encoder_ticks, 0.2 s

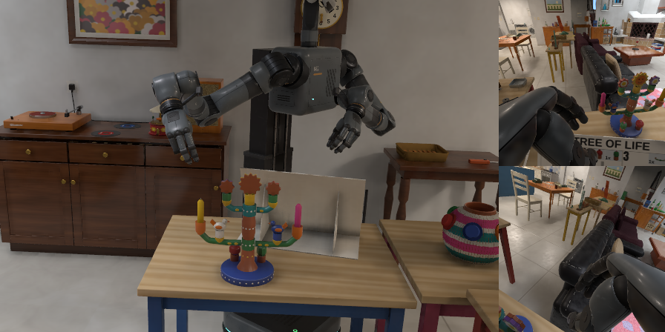R joints -43 37 75 103 77 -79 6, 146 -730 381, 26 22 -94, 66 -75 1, 33, tips 16 22 124, 26 71 125, 6 71 125, -13 40 67. L joints 39 13 -65 122 34 -68 64, 317 -238 357, -39 -42 -82, -73 68 0, 40, tips 17 -19 123, 26 -75 125, 6 -75 125, -13 -40 67. Torso joints 776. Base. Camera 1122 -1731 754, -59 76 -28, 78 62 3
1562,2472,2905,3220,2926,1147,2112,33,16,22,124,26,71,125,6,71,125,-13,40,67,2493,2197,1313,3437,2433,1270,2777,40,17,-19,123,26,-75,125,6,-75,125,-13,-40,67,776,0,0,2048

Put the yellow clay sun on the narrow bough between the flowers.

1593,2541,2952,2984,3034,1108,1985,38,16,21,124,26,73,125,6,73,125,-13,40,67,2493,2197,1313,3437,2434,1270,2776,40,17,-18,123,26,-75,125,6,-75,125,-13,-40,66,776,0,0,2048
